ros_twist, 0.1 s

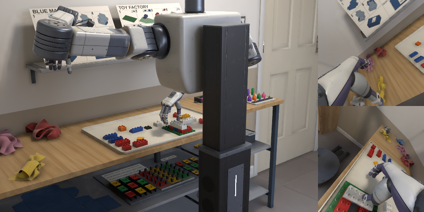R 399 -157 75, 0 0 -100, 1 100 0, 59, tips 15 10 125, 24 84 125, 7 84 125, -10 40 66, -21 39 60. L 380 380 397, 0 0 -100, -100 0 0, 96, tips 15 12 123, 21 -106 124, 4 -106 125, -13 -107 122, -28 -104 102. Base. Camera -1052 956 658, 78 -56 -27, -59 -81 -3

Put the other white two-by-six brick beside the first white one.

right_twist: {linear: {x: 0.031, y: -0.075, z: 0.031}, angular: {x: 0.00, y: 0.00, z: 0.00}}
right_gripper: {position: 0.096}
right_thumb: {thumb_x: -0.008, thumb_y: -0.094, thumb_z: -0.020}
right_index: {index_x: 0.000, index_y: 0.100, index_z: -0.010}
right_middle: {middle_x: 0.000, middle_y: 0.110, middle_z: 0.000}
right_ring: {ring_x: 0.000, ring_y: 0.000, ring_z: 0.000}
right_little: {little_x: 0.000, little_y: 0.000, little_z: 0.000}
left_twist: {linear: {x: 0.000, y: 0.000, z: 0.000}, angular: {x: 0.00, y: 0.00, z: 0.00}}
left_gripper: {position: 0.096}
left_thumb: {thumb_x: 0.000, thumb_y: 0.000, thumb_z: 0.000}
left_index: {index_x: 0.000, index_y: 0.000, index_z: 0.000}
left_middle: {middle_x: 0.000, middle_y: 0.000, middle_z: 0.000}
left_ring: {ring_x: 0.000, ring_y: 0.000, ring_z: 0.000}
left_little: {little_x: 0.000, little_y: 0.000, little_z: 0.000}
cmd_vel: {linear: {x: 0.000, y: 0.000}, angular: {z: 0.00}}
